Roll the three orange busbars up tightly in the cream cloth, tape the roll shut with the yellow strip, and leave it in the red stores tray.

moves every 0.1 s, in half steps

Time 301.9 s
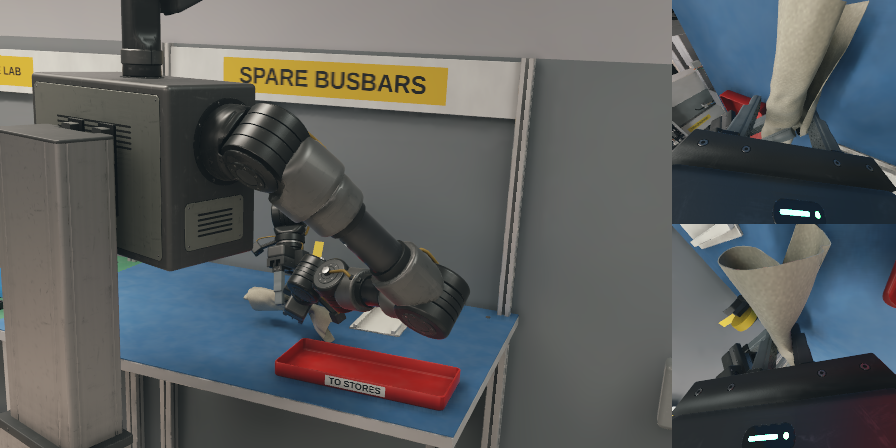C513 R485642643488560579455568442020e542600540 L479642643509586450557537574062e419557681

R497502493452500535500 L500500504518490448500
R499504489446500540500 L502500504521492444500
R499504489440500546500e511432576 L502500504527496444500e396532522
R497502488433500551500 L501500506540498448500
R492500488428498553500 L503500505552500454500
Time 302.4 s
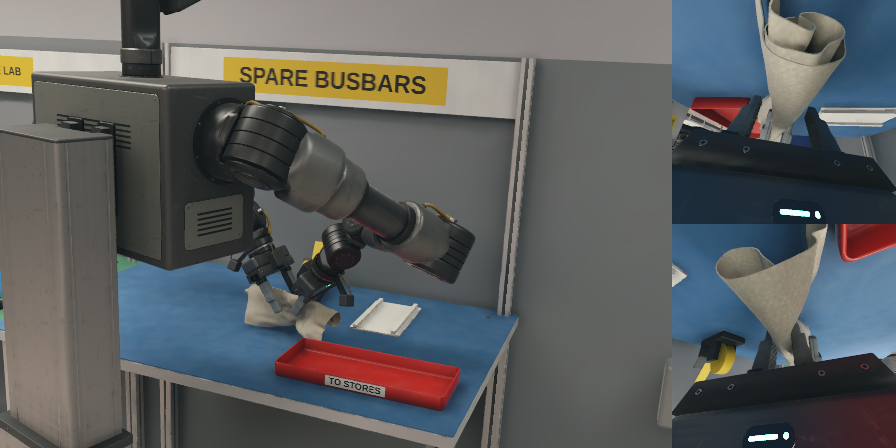C513 R484643640457582539440506421020e546583559 L479642644553581475560485579062e391565689

R492496488426498554500 L506500504555500457500
R493492490428500555500 L509498500553500458500e450564481
R491492491437502549500e445460591 L507498501547500463500e449570475
R492492493446500540500e435450594 L503498501540500468500
R497492497461500529504e432454582 L501500502533500476500
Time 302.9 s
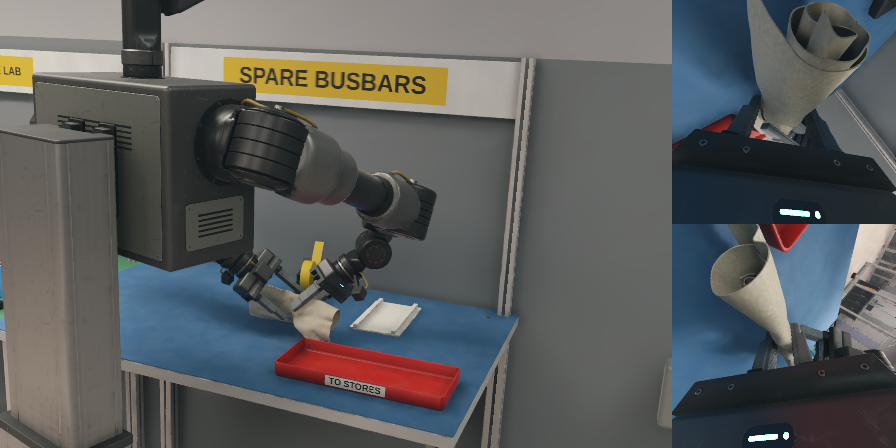C513 R482642638423563493453436438019e533571584 L481641645577563507547436561062e378581684

R498492501476502520500 L499500503521498484500
L502500499511498491500
L503500497505500496494
R504498498501500502504
R502498499 L502500499500500500500
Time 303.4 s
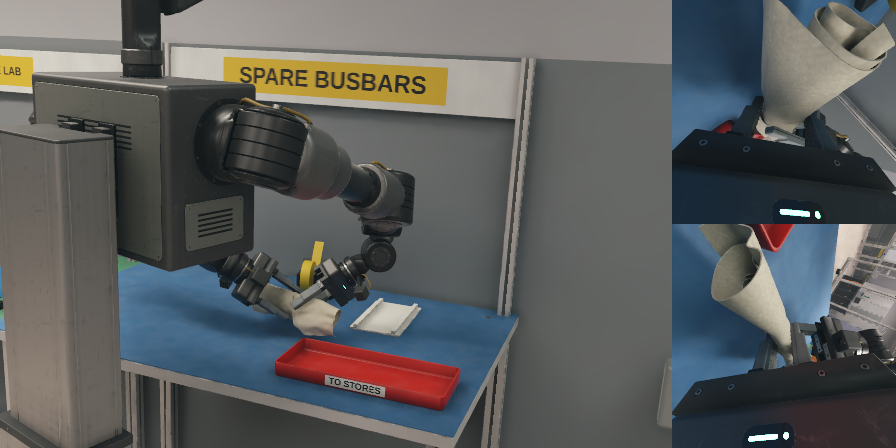C513 R482642638419558489457429444018e525568591 L481641645581558512542429556056e375587680

L500500500500500500494
hold
L499500498500500500494
hold
L499500498500500500494
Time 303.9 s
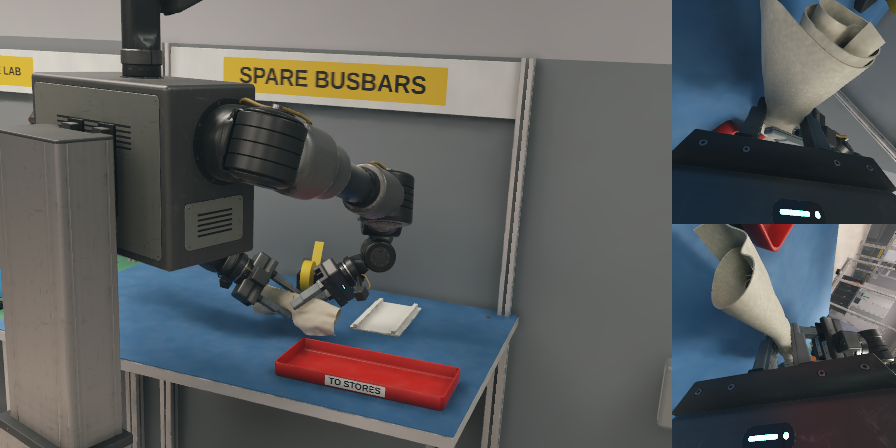C513 R482642638419558489457429444018e525568591 L481641645581558512542429556041e375587680

hold
L500500500500500500494
hold
L502500499500500500494
hold
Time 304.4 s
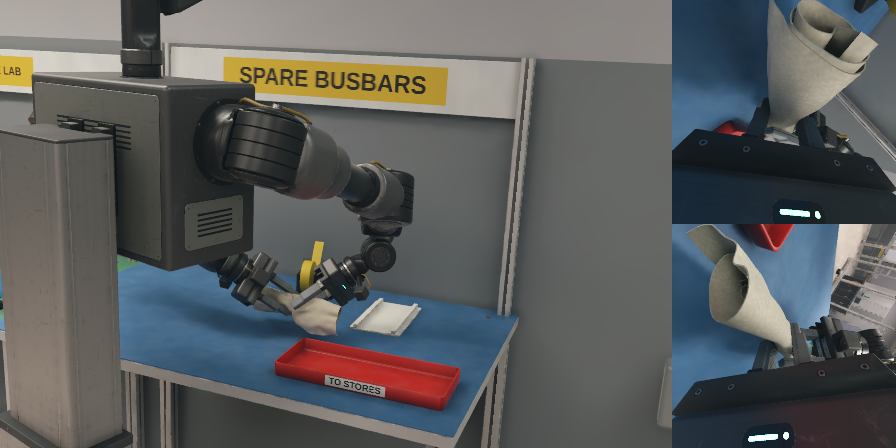C513 R482642638419558489457430444019e525568591 L481641645581558512543429556035e375587680

L501500497500500500494
hold
R497496499500498500504
hold
R498496501501500502500 L500500500500500500494
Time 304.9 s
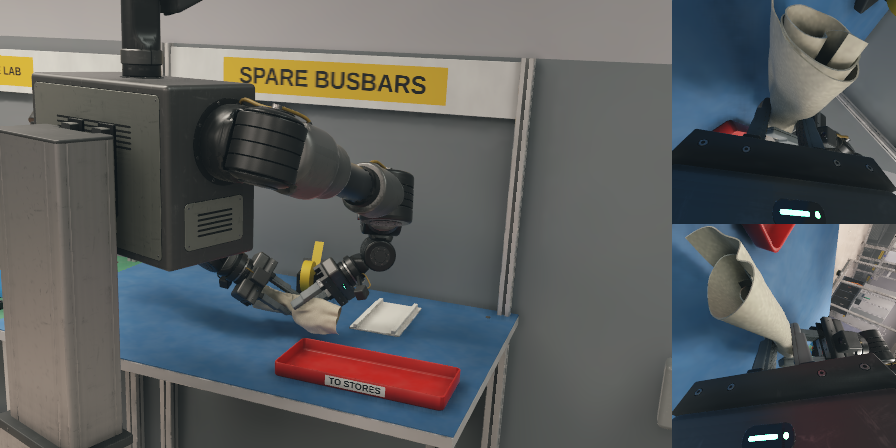C513 R482642638420559488457430444020e525568592 L481641645581558512542429557032e375588680

hold
L502500499500502500504
hold
hold
hold
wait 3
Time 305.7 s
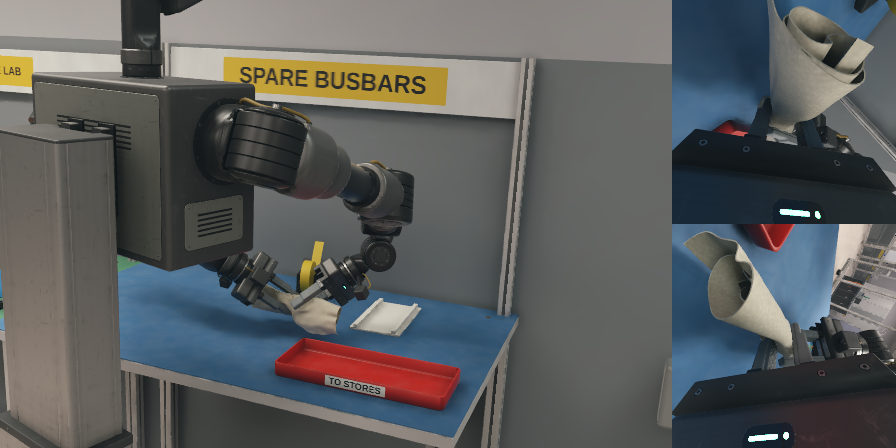C513 R482642638420558489457430444020e525568592 L481641645581558511543429556031e375587680

hold
R497498499501500502504
hold
L501500497500500500504
hold
hold
L502500499
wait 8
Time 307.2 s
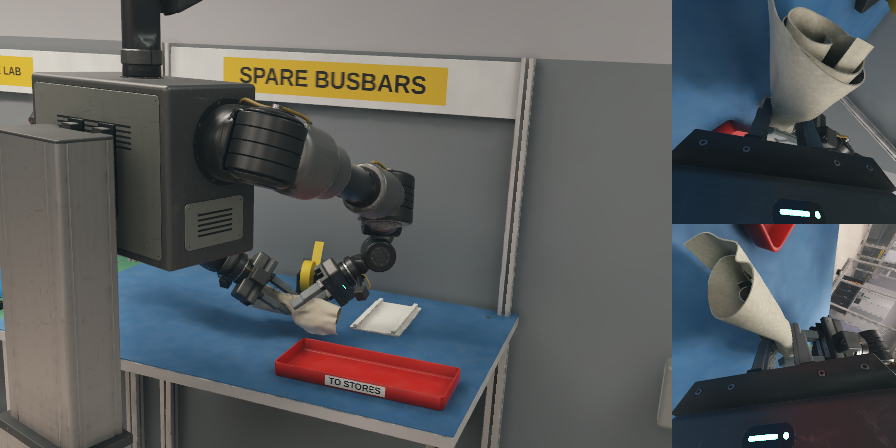C513 R482642638419558489457430444020e525568591 L481641645581558511543430557031e375587680

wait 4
R500500500500500500500
hold
hold
hold
R499498498500500500510
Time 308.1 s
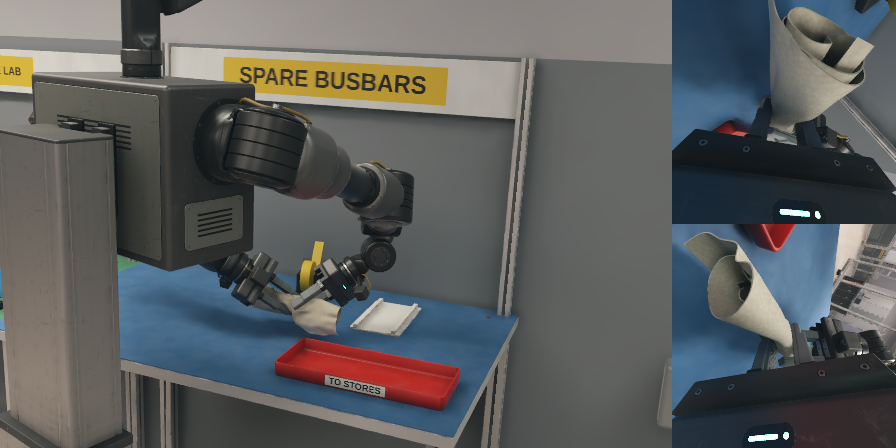C513 R482642638420559489457430444020e525568592 L481642645580558511543430557031e375587680

R499498498500500500504
hold
L500498500500500500504
L500498500500500500504
hold
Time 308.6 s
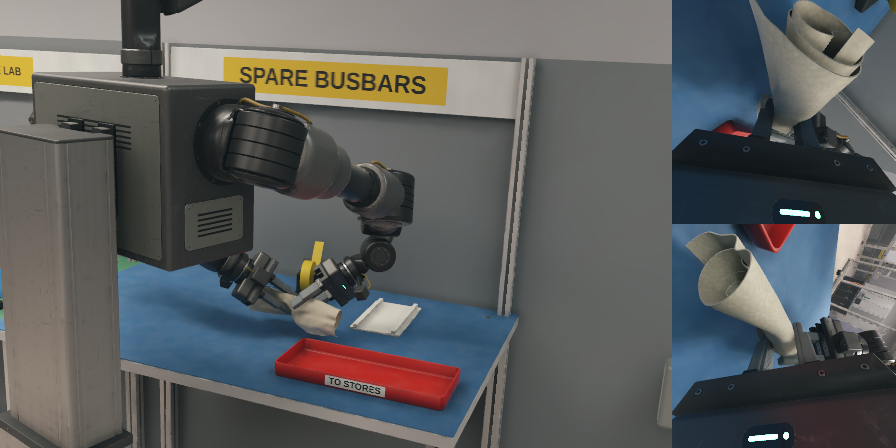C513 R482642638420559489457430444027e525568591 L481641645581558511543429556026e375587680

R500500500500500500497 L499500498500500500504
hold
hold
R500498500
hold
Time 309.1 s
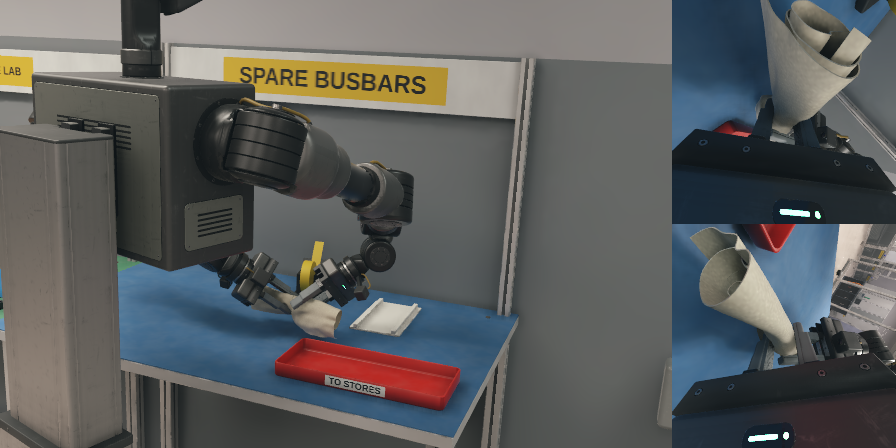C513 R482642638420559488457430444027e525568592 L481641645581558512543429557026e375587680

hold
hold
hold
hold
hold
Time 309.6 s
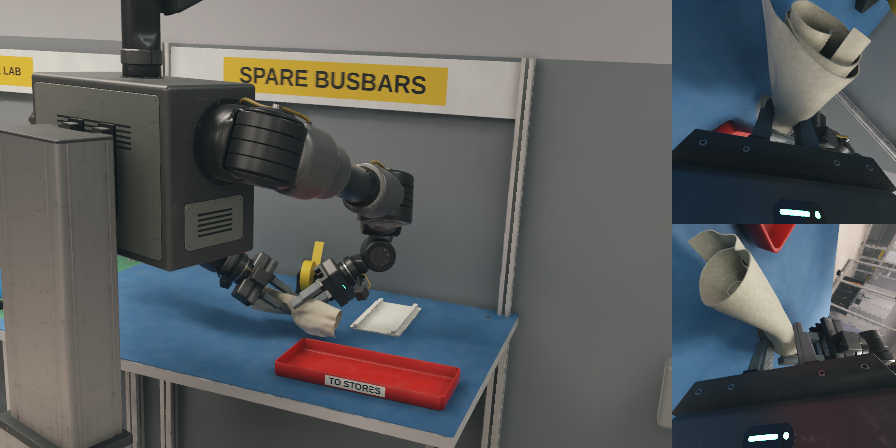C513 R482642638420559488457430444027e525568592 L481641645581558512543429557026e375587680

hold
hold
hold
hold
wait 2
R500498500501500502505
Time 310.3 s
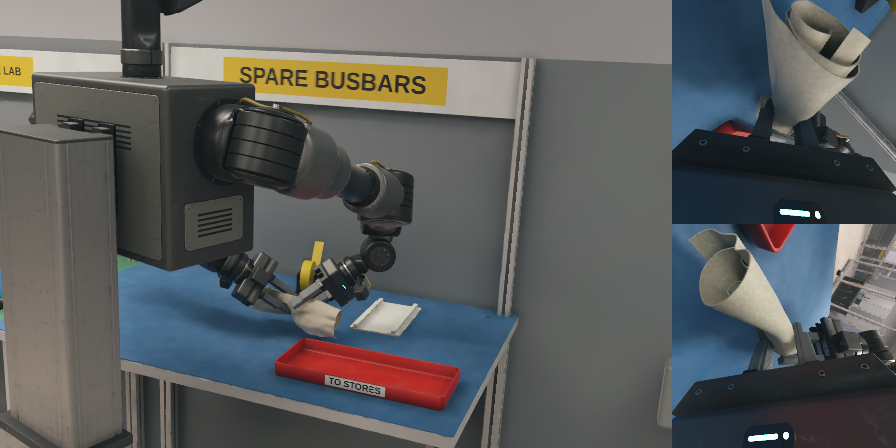C513 R482642638420559488457430444027e525568592 L481641645581558512543429557026e375587680

hold
hold
hold
L500498500500500500504
hold
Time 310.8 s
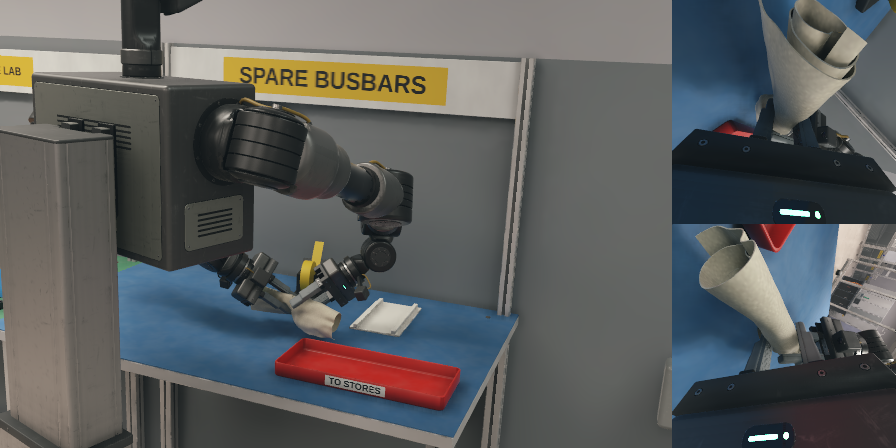C513 R482642638419558489457429444033e525568592 L481641645581558511543429557024e375587680

hold
hold
hold
L500498500500500500504
hold
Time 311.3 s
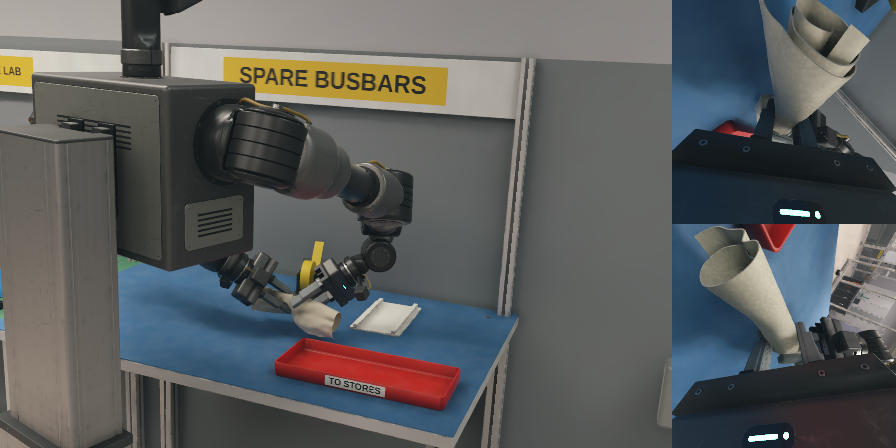C513 R482642638419558489457429444033e525568592 L481641645581558511543430557023e375587680

hold
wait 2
L497498499
hold
hold
R500500500500500500529
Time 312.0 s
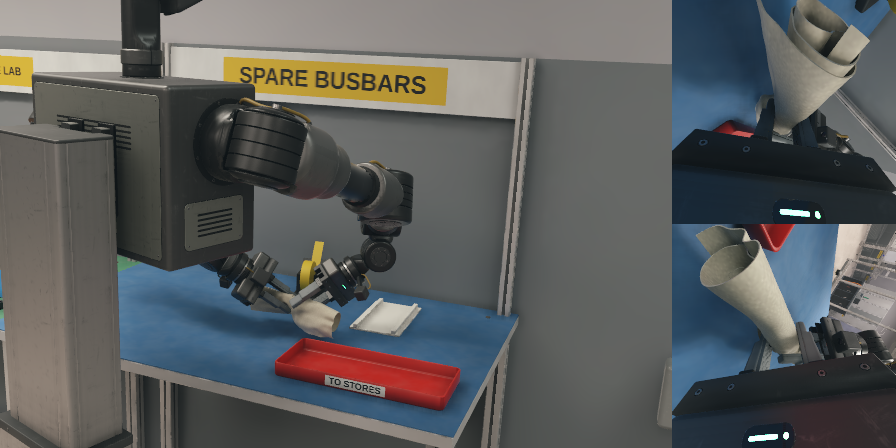C513 R482642638419558488457429444033e525568592 L481641645581558511543430556023e375587680

hold
L500498500502500499504
L500496500502500499504
R499500498501500497500 L499498498498500501500
R499500498508500494500 L501498497489500505500
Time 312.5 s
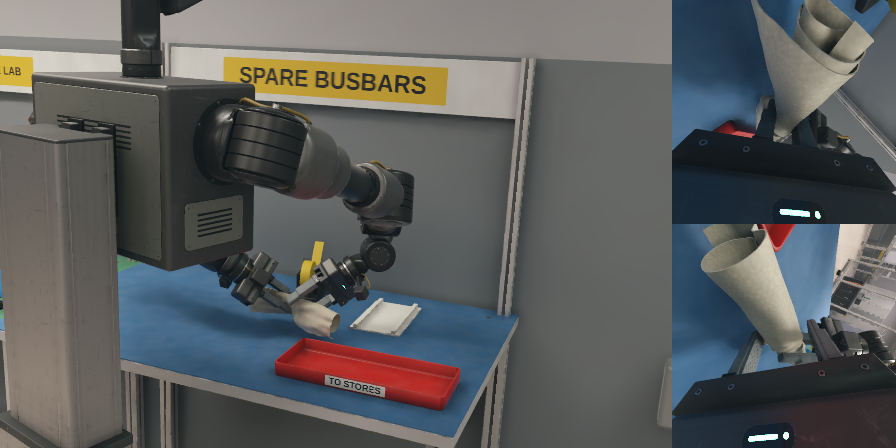C513 R482642638420559489456431443062e525568592 L481642645580559511544431557020e375587680

R499502498518500487500 L500498496480500514500
R504504500533500476500e577518427 L499500494467500524500
R508504503544500466500 L497502495456500534500
R510502507554500460500 L494502496447500542500
R506500508560500454500 L489502496441500549500e560428521
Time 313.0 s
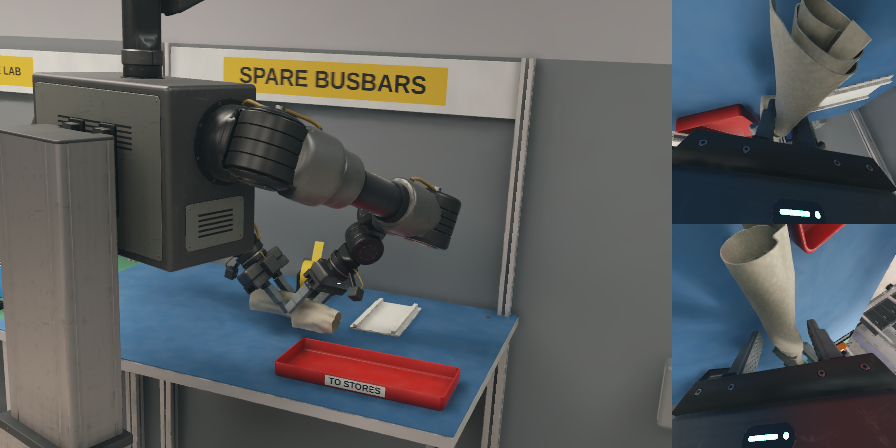C513 R483643639437577511444465425062e542572574 L481642644564576488556464574020e385573687

R503500512566502452500 L489500496436500552500e562442511
R503500512566502452500 L491496495436500552500
R502498510564500453500 L493494494437500549504
R501496511562500454500 L495494494439500548500
R500498509557500456500e493560442 L497494493441500545500
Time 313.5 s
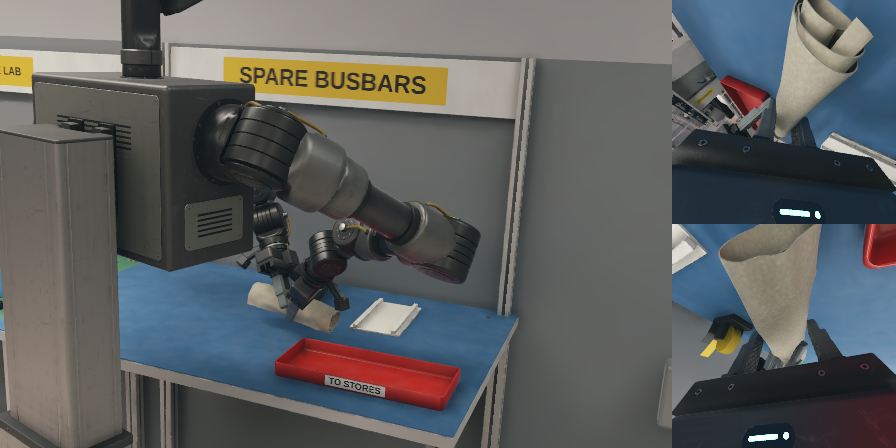C513 R484642643476573564446545429062e548582556 L478642642523574436554544571019e402565686

R499496507549500462500e486560445 L497494495451498538500
R500498504538500472500 L498494496462498528500
R501502502526500479500 L498494496473500519500
R498502501515500489500 L499496498486500509500
R498502501507500497494
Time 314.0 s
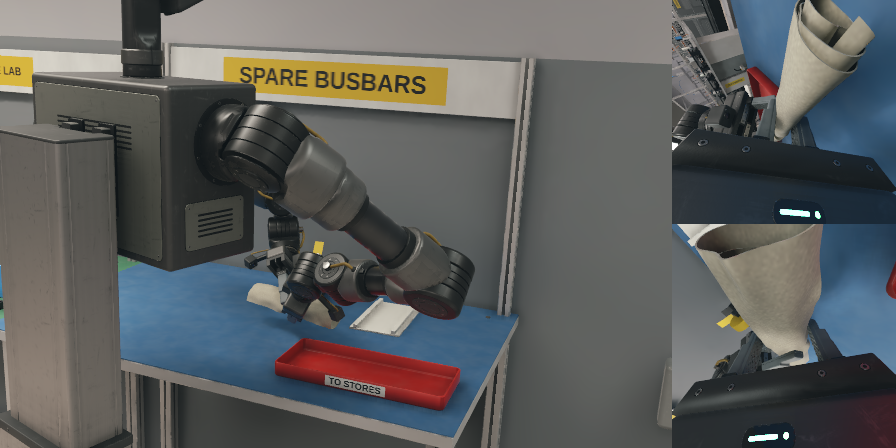C513 R484641643489558581457570443062e545593546 L478641641511558419542571557019e417566679

R498500501502500499500
R498500501
hold
R500500500500500500494
hold
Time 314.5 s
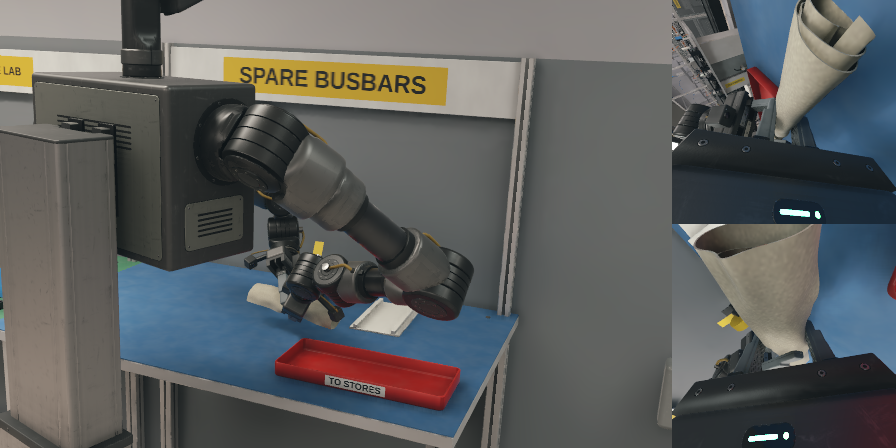C513 R484642643489558581457571444052e545594546 L478641641511558419543571557019e417566679

R500500500500500500494
hold
R500500500500500500494
hold
R500498500500500500494
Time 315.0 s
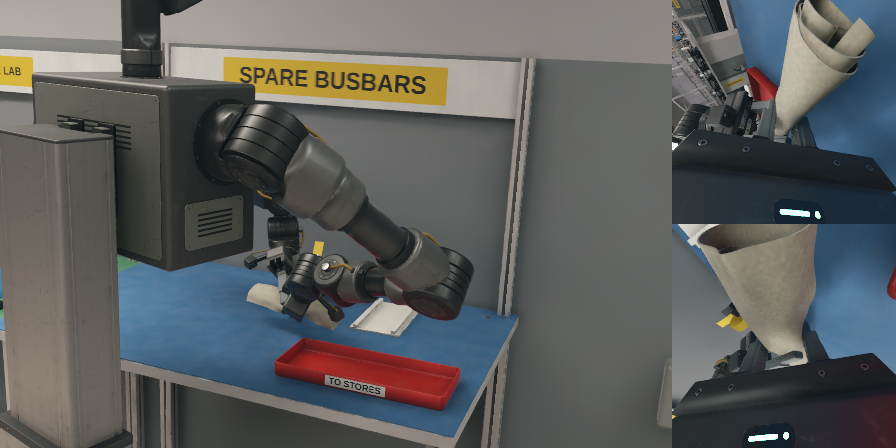C513 R484642643489558581457570443040e545594546 L478641642511558419543570557020e417566679

hold
R500498500502500499494
hold
R500500500500500500494
hold
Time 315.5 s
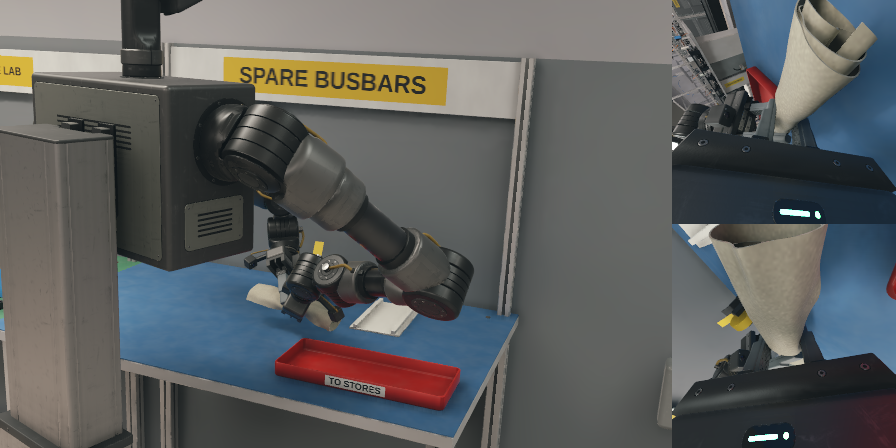C513 R484642643489558581457571444036e545594546 L478641642512558420543570557021e417566679

L499498498498502501504
hold
R500500500500500500494
L499498498500500500500
hold
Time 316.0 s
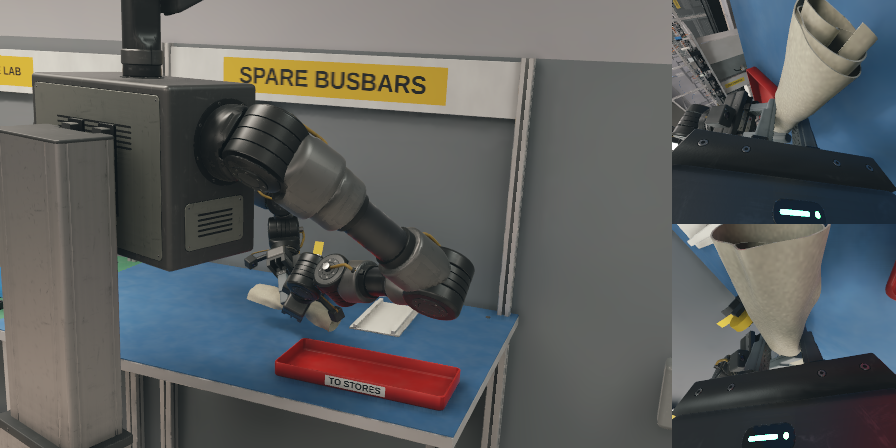C513 R484642643489558580457570443034e545594546 L478641642511558420543570557021e417566679

hold
R499498503502500499494
hold
R500498500502502499504 L498498496
hold
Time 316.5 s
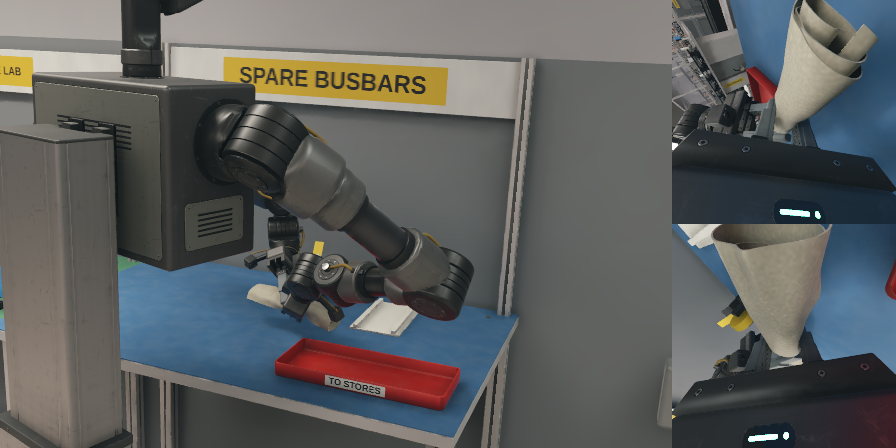C513 R484642643489558581457570443033e545594546 L478641642511558420543570557022e417566679

L498498496498500501504
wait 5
R499500503502500499504
hold
R501498502
R501498502
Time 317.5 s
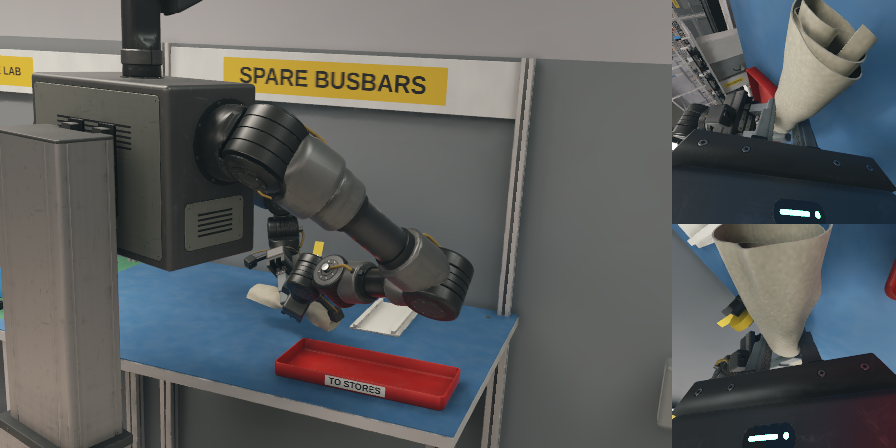C513 R484642643489558581457571443032e545594546 L478641642511559420542570557022e417566679

hold
hold
hold
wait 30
R501498502500500500504
hold
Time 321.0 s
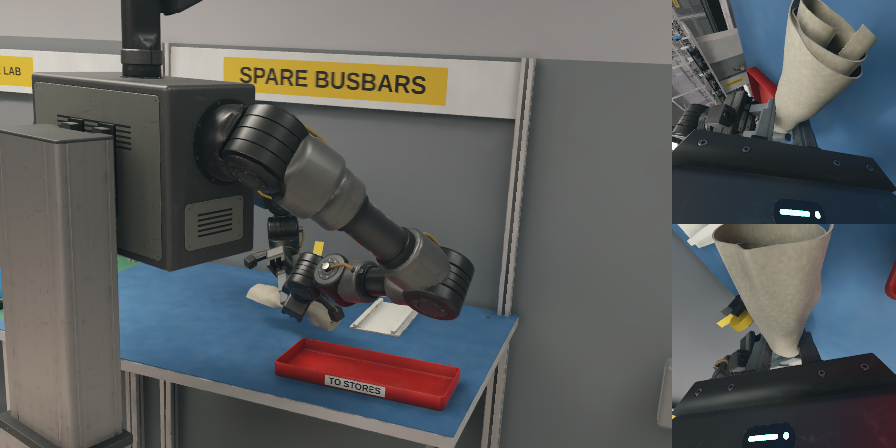C513 R484642643489558580457570443032e545594546 L478641642511558420542570557022e417566679

hold
hold
hold
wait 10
L499498498498502501504
hold
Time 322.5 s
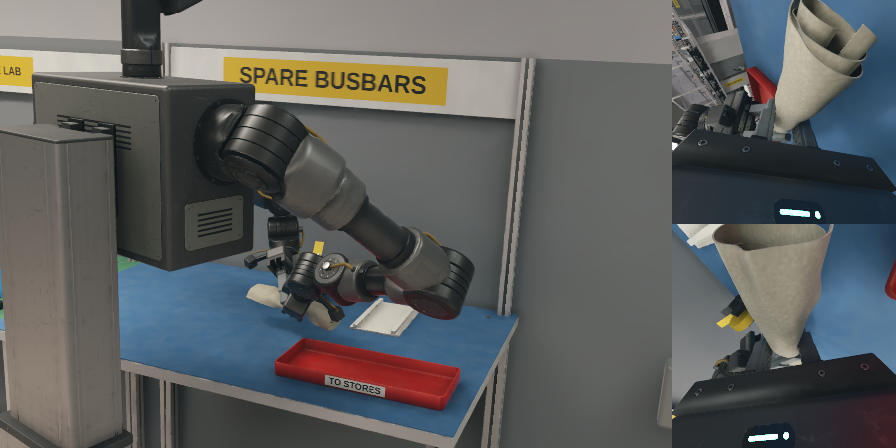C513 R484642643489559580457570443031e545594546 L478641642511558419543570557022e418566679

hold
hold
hold
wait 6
L498498496500500500510
hold
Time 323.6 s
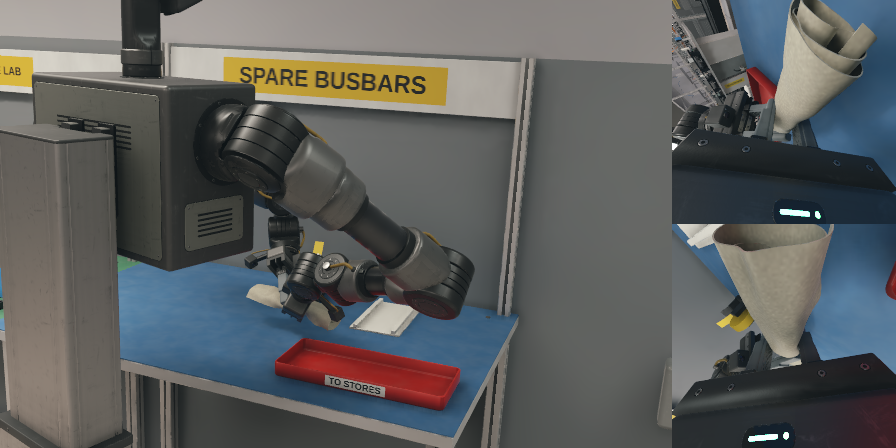C513 R484642643489558580457570443031e545594546 L478641642511559420543570557023e417565679

hold
R498500501502502499504 L499500498498500501494
L499500498498500501496
R500498500500500500504
R498498501500500500504
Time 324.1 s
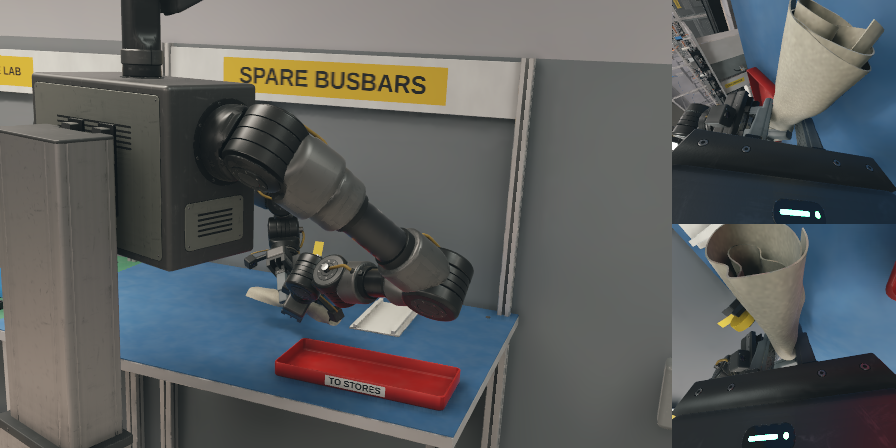C513 R484642643490558581457571443024e545594546 L478641641511558419542571557031e418566679

hold
hold
R498498501501500502504
L500498500499500498503
hold
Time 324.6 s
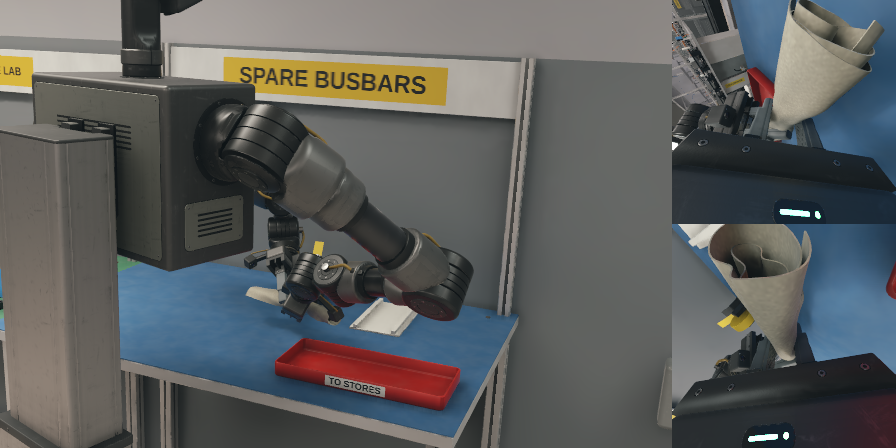C513 R484642643490558581457571444023e545594546 L478641641511558419542571557031e417566679

hold
R500500500502500499504
R500500500500500500504 L499498498500500500497
hold
L501498497
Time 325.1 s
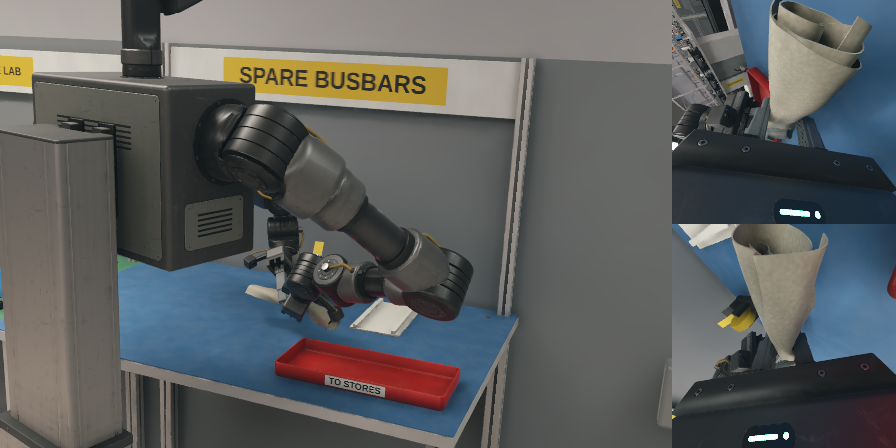C513 R484642643490558581457570444021e545594546 L478641641511558419542571557034e417566679

L501498497500500500496
L501498497500500500509
L499498498
hold
hold
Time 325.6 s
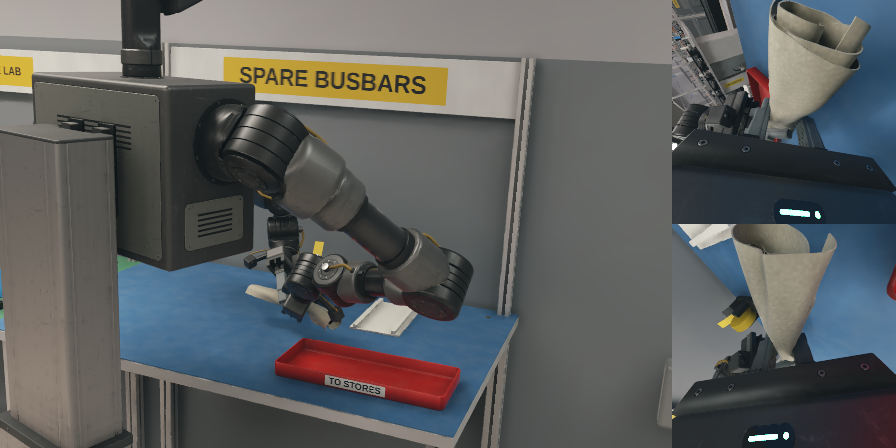C513 R484642643490558581457571444021e544594546 L478641641511559420542570557034e417566680

hold
hold
hold
hold
R498498501503500501504 L501498497499502498528
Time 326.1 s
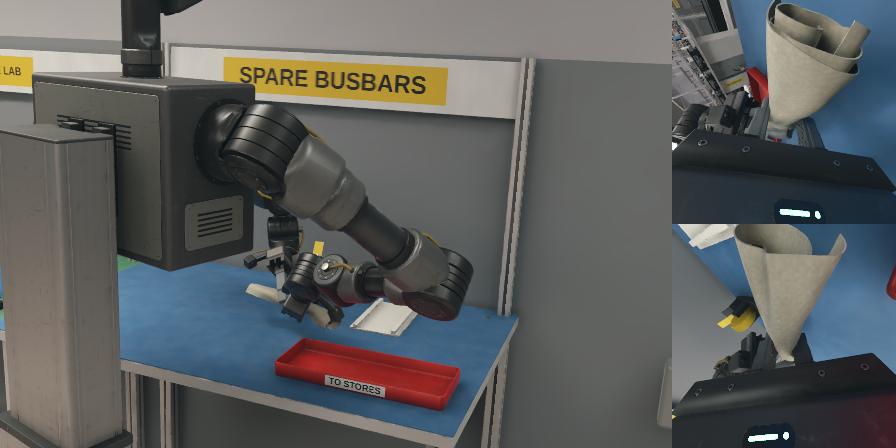C513 R484642643490558581457571443020e544594546 L478641641511558420542571557034e417566679

hold
hold
hold
L498500501
hold
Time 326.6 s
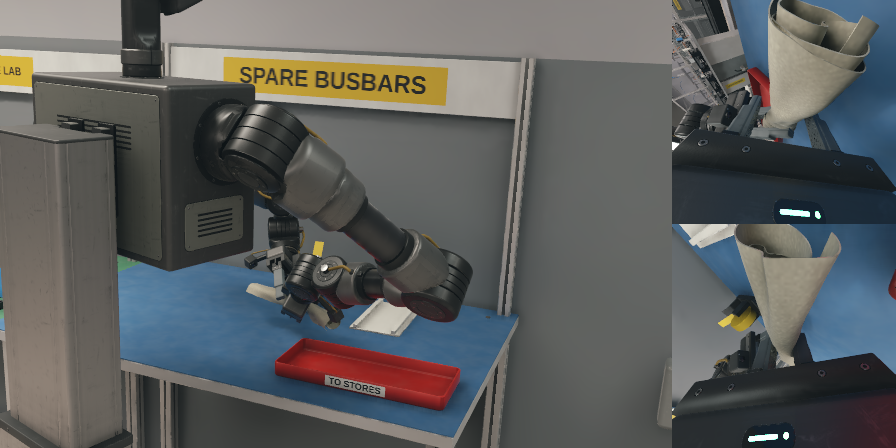C513 R484642644490558581457571444020e544595546 L478641641511558419543570556062e417566679

hold
R499498498495498504500 L499498503505500497500
R499498498490498507500 L498498505514500491500
R499500498482500513500 L496492515523500483500
R494502496472500522500 L493482523530500475500
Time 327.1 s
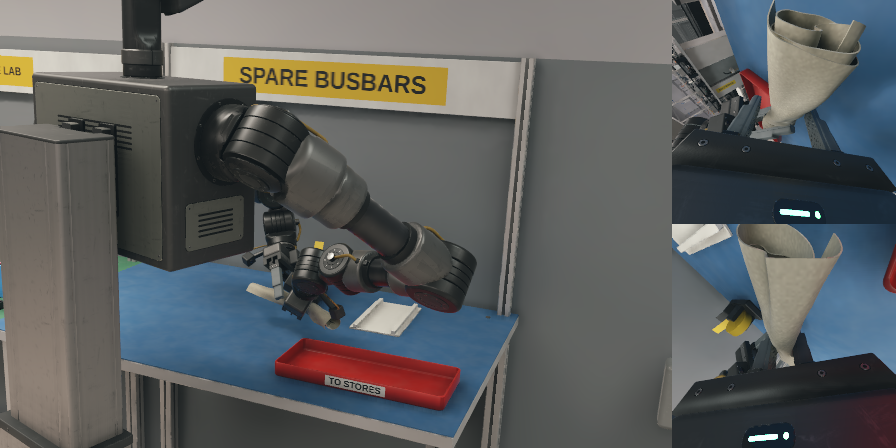C513 R484642643485564575453562437020e546591548 L478640643516567427549558565062e412565683

R494500496464500528500e516448548 L489468529536500472500
R497500495460500532500 L484458532538500472494e420462537
R499506494462502528500 L477442531534494478500e421454534
R499516494470502521500 L466426531524488489500
R497522495479500516500 L480422547519482498494
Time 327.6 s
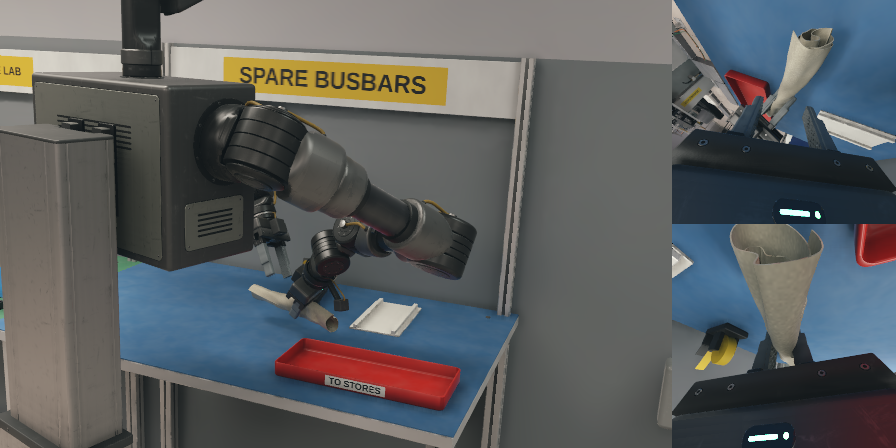C513 R483645642468579552442527423020e547581559 L472625653533581451552527581050e390554692

R498524496483500515500 L510428575522478499500
R500524496483500515500 L535442594522476499494
R501524497483500515500 L544456605521476497500
R499522498483500515500 L547472611520476495500e518466501
R497522497483500515500 L547488617520478495500
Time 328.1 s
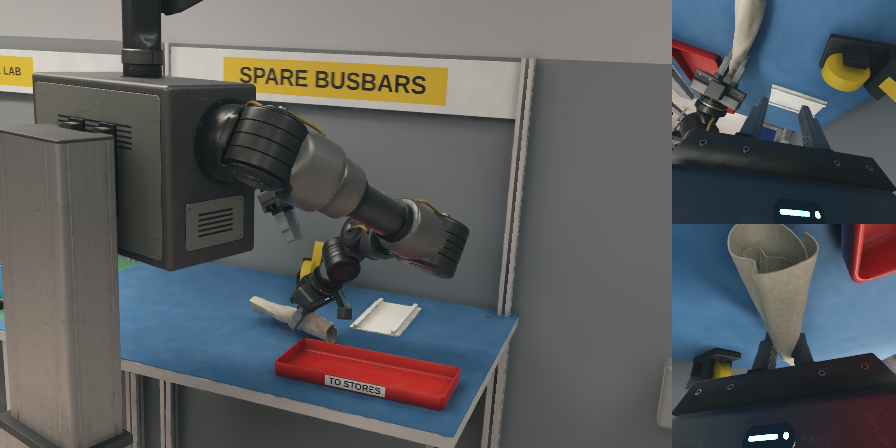C513 R482652641457582538440505421020e544582563 L481612680544587476533509594044e389542694

R497516497487500510500 L548498619519478493500
L549504621521476493500
L536504587515482495500
L516502539
hold
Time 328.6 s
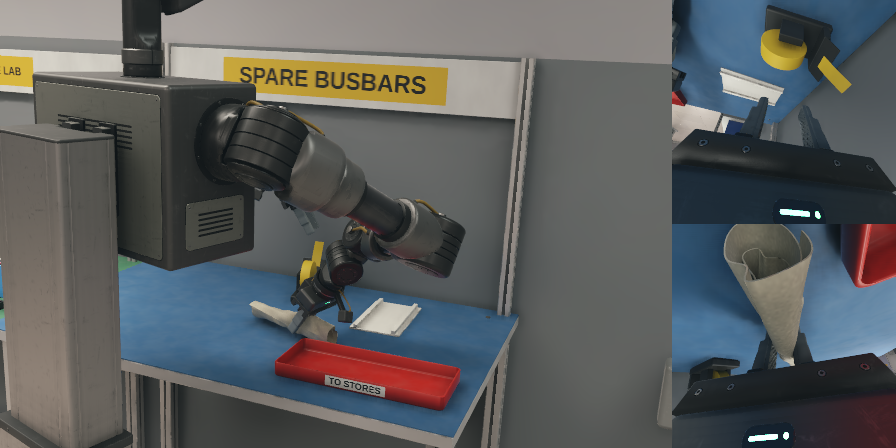C513 R482654641454582535440500420020e543582565 L490612702549587493520497598044e396541692

L499500498502500499500
hold
hold
hold
hold
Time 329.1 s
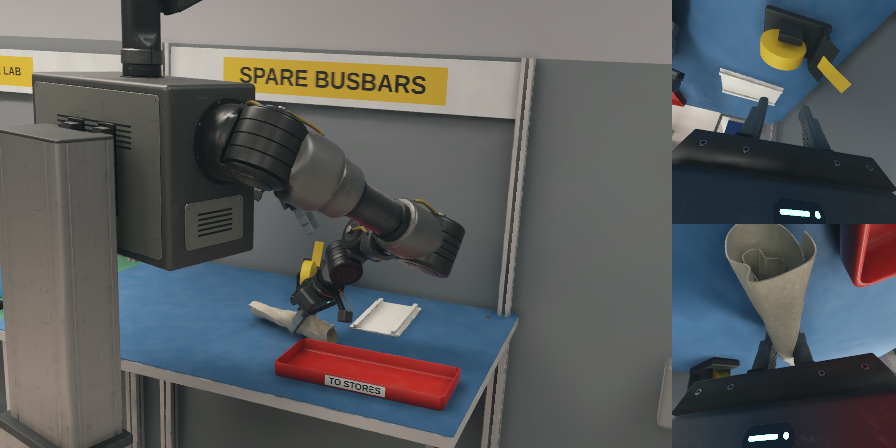C513 R482654641455582535440500420020e543582565 L490613702550587493520496598044e396541692

hold
hold
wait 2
L505512526
L512522554
L514528568
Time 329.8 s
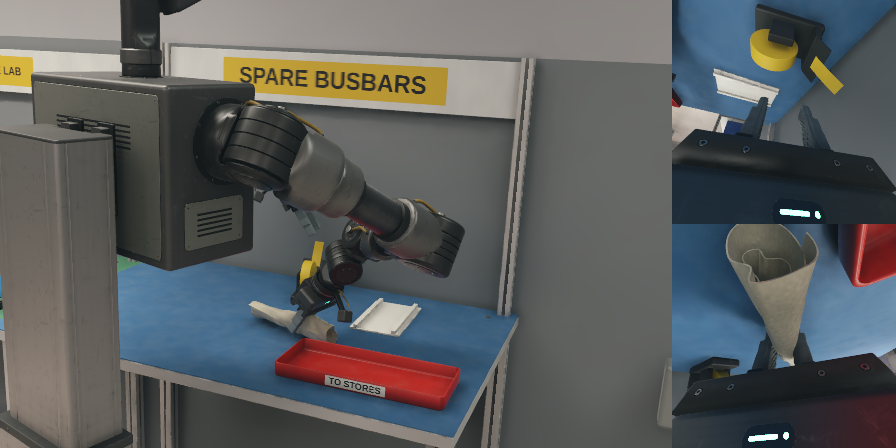C513 R482654641455582535440500420020e543582565 L491615707550587493520496598044e400542691

L513528567
L512526559
L510526550
L506526532
L503528516
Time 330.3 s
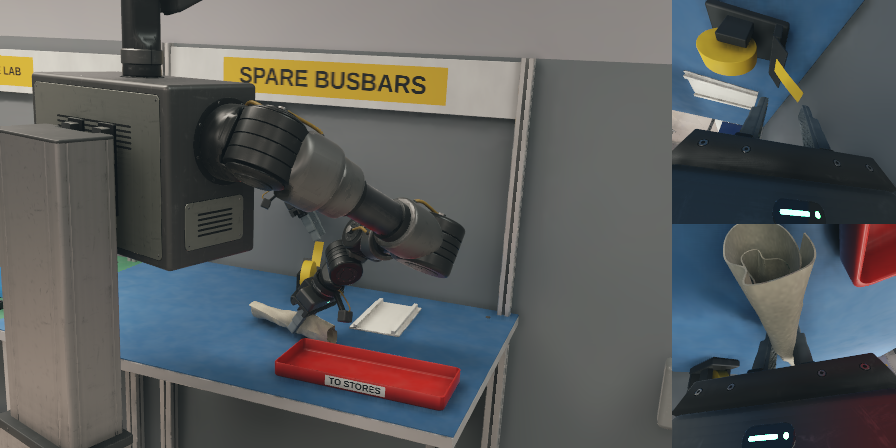C513 R482654641455582535439500420019e543582565 L494623722550586493520497598044e414546686

L501528506
L500526504
L499516503
L500506500500500500494
hold
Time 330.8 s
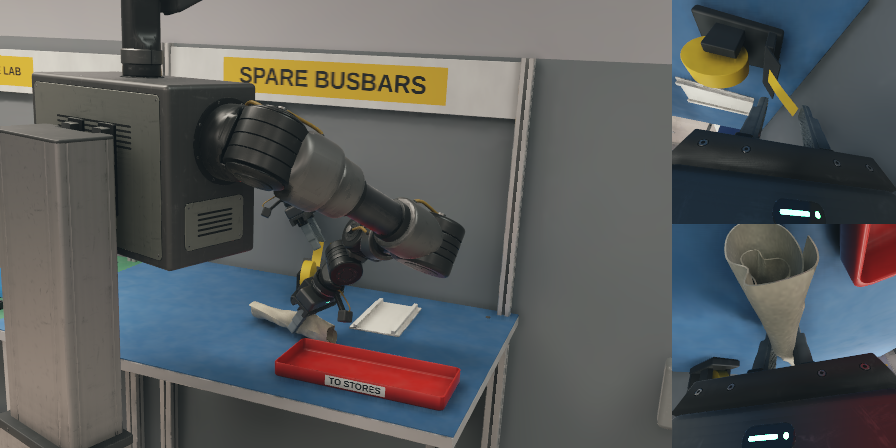C513 R482654641455582535439500420019e543582565 L494628723550586493520496598044e418550683

hold
L500498500500500500494
R500498500500500500504
L499498498500500500494
hold
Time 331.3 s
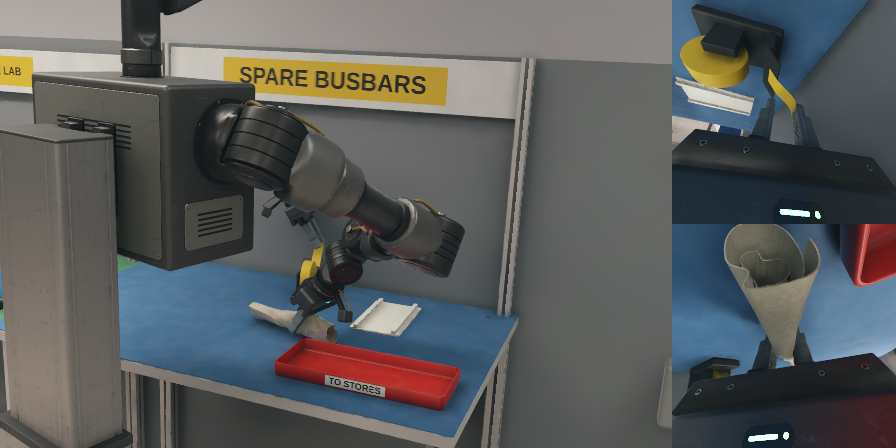C513 R482654641455582535440500420019e543582565 L494628723550587493520497598026e418550683

L500500500502498499494
R499496498501500502500 L500500500
L499500498500500500494
hold
R500498500 L500498500500500500496
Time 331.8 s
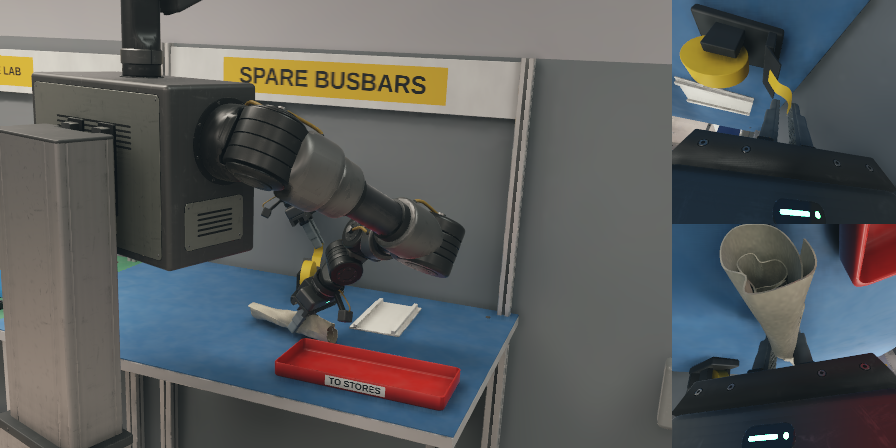C513 R482654641454582535440500420019e543582565 L494628723550586494519496598014e417550684

hold
L499498498500500500497
hold
L500500500500500500497
L499500498
